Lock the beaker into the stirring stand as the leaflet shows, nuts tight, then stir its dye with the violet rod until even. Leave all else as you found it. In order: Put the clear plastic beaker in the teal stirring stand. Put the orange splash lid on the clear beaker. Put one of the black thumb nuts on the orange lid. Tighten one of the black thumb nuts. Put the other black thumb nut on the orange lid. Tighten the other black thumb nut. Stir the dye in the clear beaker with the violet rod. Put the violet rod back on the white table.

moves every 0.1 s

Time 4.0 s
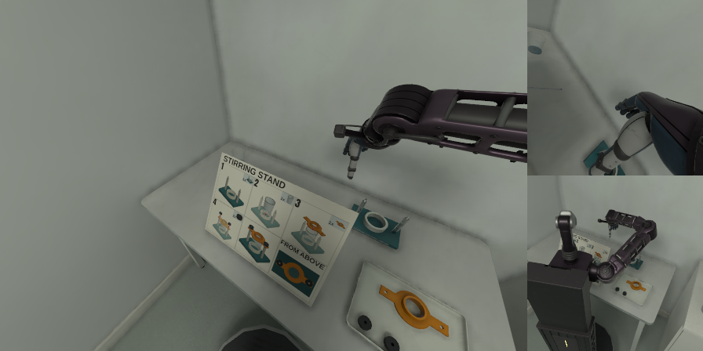C542 R556568345500600500525500597081t513490603i518589604m503590605r489590602l476588586e598518271 E515543

B540550493
B543553493
B544555492
B545556492
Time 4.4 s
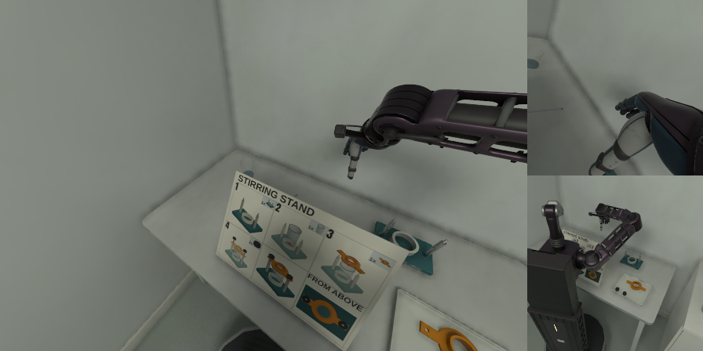C542 R557568345500600500525500597081t513490603i518589604m503590605r489590602l476588586e599518270 E515543

B546557492
B544556492
B543555492
B541551493
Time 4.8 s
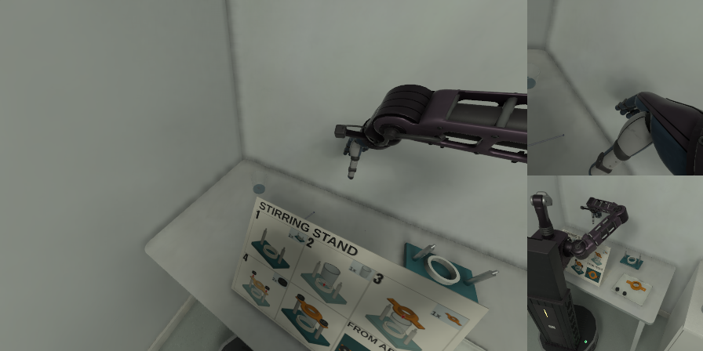C542 R557568345500600500525500597081t513490603i518589604m503590605r489590602l476588586e600518269 E515543

R500499498 B538547494
B533542494
B529538494
B525531496
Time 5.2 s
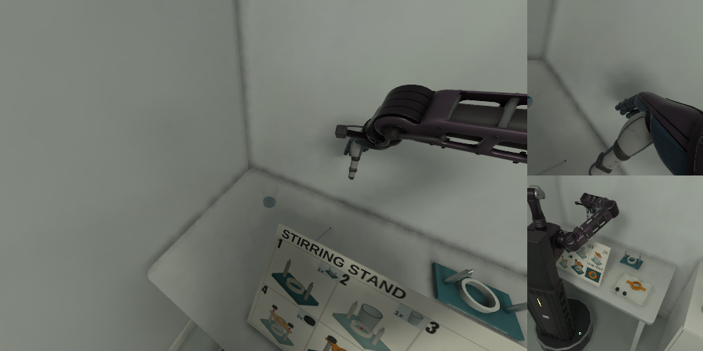C542 R557568345500600500525500597081t513490603i518589604m503590605r489590602l476588586e599518270 E515543

B519524497
B513517498
B507509498
hold
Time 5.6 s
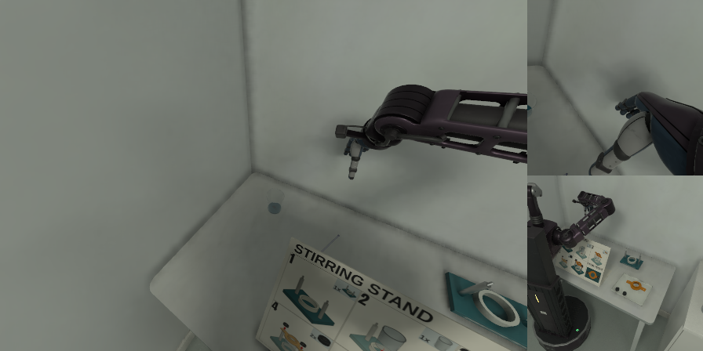C542 R557568345500600500525500597081t513490603i518589604m503590605r489590602l476588586e598518271 E515543

hold
hold
hold
hold
